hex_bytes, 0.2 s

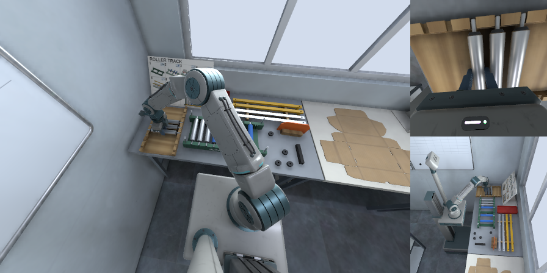R -254 702 470, -1 100 0, 13 0 99, 27. Base. Camera 731, 0 85 52, 100 0 0

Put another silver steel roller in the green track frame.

801801724800800800FFF800800800
